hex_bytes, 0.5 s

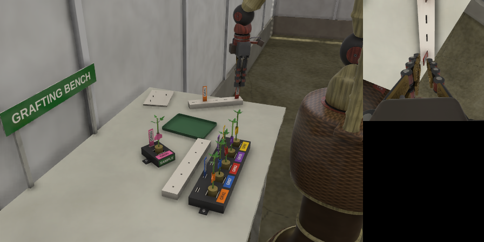R 237 560 1381, -1 100 -1, -16 0 99, 14. Base. Camera 669, -1 48 88, 100 1 0

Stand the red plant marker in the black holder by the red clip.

7ED7F18066657F0803E4D800800800
